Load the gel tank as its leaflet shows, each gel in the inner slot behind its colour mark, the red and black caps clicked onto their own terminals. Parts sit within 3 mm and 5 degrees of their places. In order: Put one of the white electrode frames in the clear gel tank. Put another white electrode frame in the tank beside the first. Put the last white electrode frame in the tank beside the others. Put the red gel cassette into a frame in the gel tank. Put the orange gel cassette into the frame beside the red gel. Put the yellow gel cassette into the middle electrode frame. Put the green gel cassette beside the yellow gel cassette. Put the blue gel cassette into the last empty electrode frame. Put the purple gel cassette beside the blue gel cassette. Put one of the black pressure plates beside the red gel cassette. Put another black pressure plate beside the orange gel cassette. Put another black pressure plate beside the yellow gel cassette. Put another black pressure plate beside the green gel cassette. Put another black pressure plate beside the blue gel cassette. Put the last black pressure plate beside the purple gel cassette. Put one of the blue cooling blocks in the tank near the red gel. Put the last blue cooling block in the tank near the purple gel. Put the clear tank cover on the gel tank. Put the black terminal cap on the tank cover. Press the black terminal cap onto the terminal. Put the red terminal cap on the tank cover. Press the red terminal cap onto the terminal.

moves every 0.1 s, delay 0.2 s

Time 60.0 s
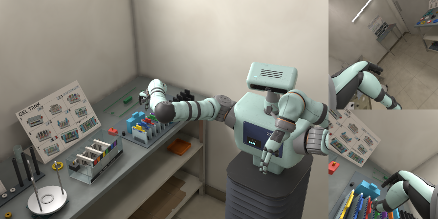C533 R466780699487599511444484581028t513511605i513567605m505537563e496730606 L581714499500600500562500578081t513510603i518411604m503410605e663702512

R506501514502484499500
R506510515502487499500
R506527514501493499500
R505539511
R503539506
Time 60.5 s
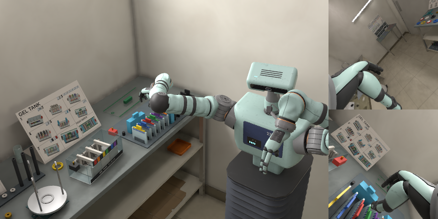C533 R468780706486598510423483561028t513511605i513567605m505537563e491727621 L581714499500600500562500578081t513510603i518411604m503410605e663702512

R502533501
R501523499
R501514500
R502506500
hold
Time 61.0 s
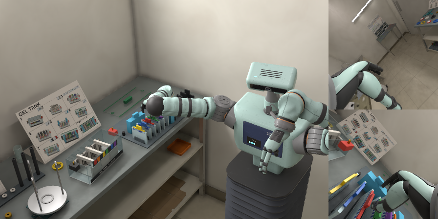C533 R469801710486599510420483558028t513511605i513567605m505537563e487737627 L581714499500600500562500578081t513510603i518411604m503410605e663702512

hold
R502504500
R503510500
R503511501
R502510501t500503500i500497500
